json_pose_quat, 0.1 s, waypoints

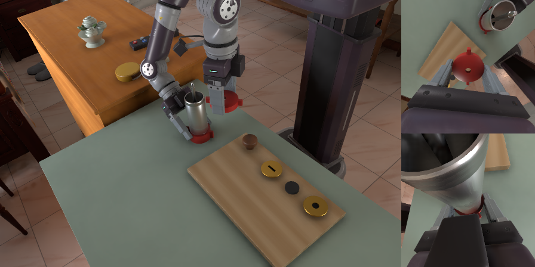R 486 78 805, -18 75 -64, 97 23 -1, 67. L 460 205 991, 1 1 -100, -79 -61 -1, 67. Base. Camera 739 698 1452, -27 -65 -71, -87 48 -11
{"right": {"position": [0.486, 0.078, 0.805], "rotation": [0.335, -0.562, -0.710, -0.260], "gripper": 0.067}, "left": {"position": [0.460, 0.205, 0.991], "rotation": [0.005, -0.898, 0.440, -0.002], "gripper": 0.067}, "base": [0.000, 0.000, 0.000]}

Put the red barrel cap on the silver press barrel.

{"right": {"position": [0.485, 0.078, 0.806], "rotation": [0.337, -0.562, -0.711, -0.257], "gripper": 0.058}, "left": {"position": [0.450, 0.116, 1.010], "rotation": [0.001, -0.963, 0.270, 0.000], "gripper": 0.057}, "base": [0.001, -0.001, 0.000]}
